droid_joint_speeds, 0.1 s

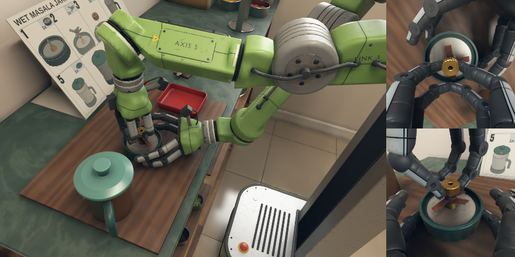R joints -61 11 33 15 63 46 19, 506 256 41, 90 35 -25, 37 -93 0, 126, tips 19 -73 146, 18 69 147, -18 54 146, -18 -53 146. L joints 10 -8 71 30 38 -114 -8, 524 273 74, 0 0 -100, -81 58 0, 18, tips 19 16 146, 18 -18 146, -18 -5 141, -18 5 141. Torso joints 829. Base. Camera 262 664 568, 20 -67 -71, -93 -35 7

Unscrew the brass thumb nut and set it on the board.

[0.00, 0.00, 0.00, 0.00, 0.00, 0.00, 0.00, 0.00, 0.000, 0.000, 0.000, 0.000, 0.000, 0.000, 0.000, 0.000, 0.000, 0.000, 0.000, 0.000, 0.01, -0.24, 0.37, -0.23, -0.08, 0.14, 2.10, 0.98, 0.000, 0.000, 0.000, 0.000, 0.000, 0.000, 0.000, 0.000, 0.000, 0.000, 0.000, 0.000, 0.000, 0.000, 0.000, 0.00]
